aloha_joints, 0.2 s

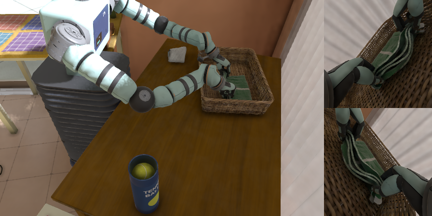R joints 63 28 -47 70 50 -61 49, 670 -76 822, 13 5 -99, 94 32 14, 0, tips 14 36 104, 13 55 105, 5 38 53. L joints 58 27 -41 75 45 -69 54, 662 91 824, 14 -3 -99, -96 22 -15, 0, tips 11 -37 105, 13 -57 105, 5 -38 53. Torso joints 215. Base. Camera 478 -869 1514, -9 71 -70, 99 13 0
[1.013, 0.471, -0.709, 1.310, 0.780, -1.197, 0.949, 0.00, 0.011, -0.037, 0.105, 0.013, -0.057, 0.105, 0.005, -0.038, 0.053, 1.097, 0.492, -0.826, 1.224, 0.881, -1.066, 0.855, 0.00, 0.014, 0.036, 0.104, 0.013, 0.055, 0.105, 0.005, 0.038, 0.053, 0.215, 0.000, 0.000, 0.000]

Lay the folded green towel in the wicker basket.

[1.014, 0.471, -0.709, 1.309, 0.781, -1.198, 0.950, 0.03, 0.013, -0.025, 0.105, 0.013, -0.059, 0.105, 0.005, -0.037, 0.057, 1.098, 0.492, -0.826, 1.224, 0.882, -1.066, 0.854, 0.06, 0.013, 0.023, 0.104, 0.013, 0.059, 0.105, 0.005, 0.036, 0.058, 0.215, 0.000, 0.000, 0.000]
